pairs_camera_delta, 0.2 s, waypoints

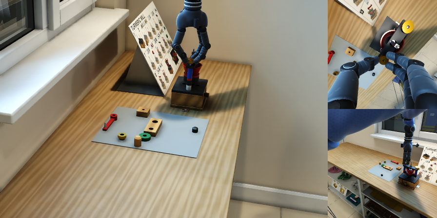R 94 -184 1875, -3 91 42, 95 -11 30, 15, tips 0 -19 176, 15 19 178, -15 19 177. Base. Camera 814, 6 -90 -42

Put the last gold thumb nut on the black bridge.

position x=+0 y=+2 z=+1 grip=-15 thumb thumb_x=+0 thumb_y=+10 thumb_z=-4 index index_x=+0 index_y=-9 index_z=-3 middle middle_x=+0 middle_y=-7 middle_z=-3
